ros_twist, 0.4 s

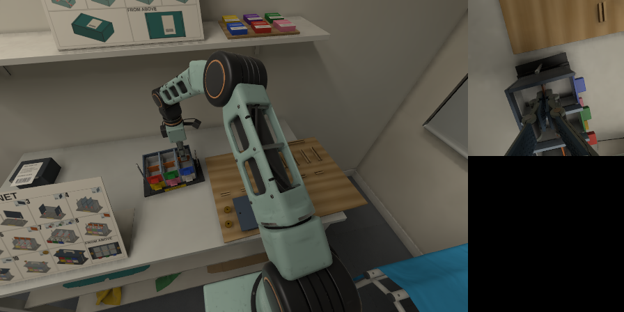R 605 206 119, 1 -1 -100, -99 -11 0, 2. Base. Head -12 47. Camera -2 118 739, 66 -14 -73, -21 -98 0

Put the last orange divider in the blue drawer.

twist: {linear: {x: 0.000, y: 0.001, z: -0.024}, angular: {x: 0.00, y: 0.00, z: 0.00}}
gripper: {position: 0.000}
cmd_vel: {linear: {x: 0.000, y: 0.000}, angular: {z: 0.000}}
head: {pan: 0.00, tilt: 0.00}
